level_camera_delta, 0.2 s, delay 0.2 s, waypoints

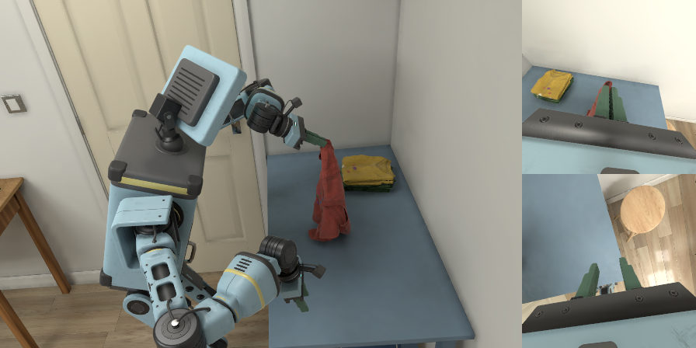R 10 974 783, 25 97 5, -9 8 -99, 38. L 111 721 1174, 85 53 5, 0 10 -99, 3. Base. Camera 1157, -6 57 82, 99 11 0

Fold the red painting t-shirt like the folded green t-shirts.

R500501501499500501500 L500461501496501490503 B500500500
